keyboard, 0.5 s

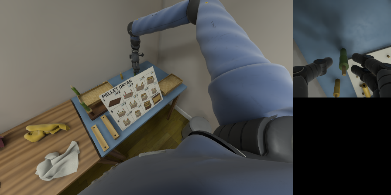R -120 610 811, -12 99 -5, 35 0 -94, 42, tips 0 -33 177, 15 31 178, -15 32 178. Base. Camera 1479, 0 80 60, 100 0 0

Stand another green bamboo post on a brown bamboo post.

> r1 i2 l5 x1
